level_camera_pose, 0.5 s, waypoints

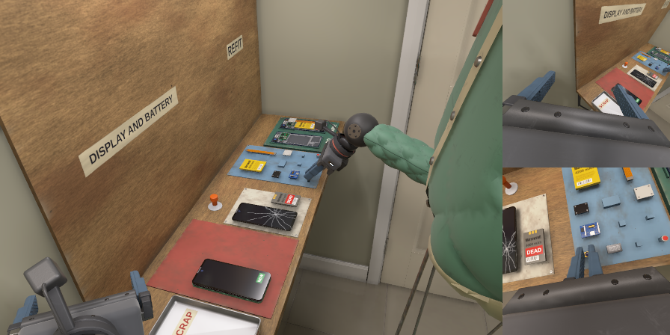R 129 643 930, -60 77 22, 34 0 94, 9. L -231 383 317, -41 38 83, 91 13 39, 110. Base. Camera 665, -3 55 84, 100 6 0
R532661483440577522534500594009 L442596329459538583591513539110 B500500500

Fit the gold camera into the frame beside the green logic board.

R521655531440577522534500594008 L442596330
